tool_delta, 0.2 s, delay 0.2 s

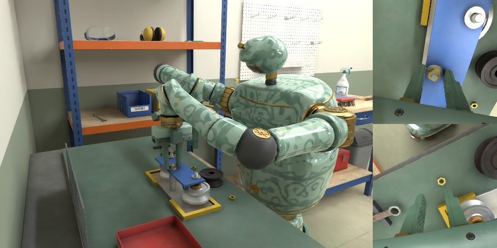R 26 331 958, 1 100 0, 27 0 -96, 29. L -43 332 777, 0 100 0, 91 0 42, 29. Base. Camera 446, 0 26 97, 100 0 0

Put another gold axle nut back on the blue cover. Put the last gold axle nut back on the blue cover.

R499501506 L499501493500500500499
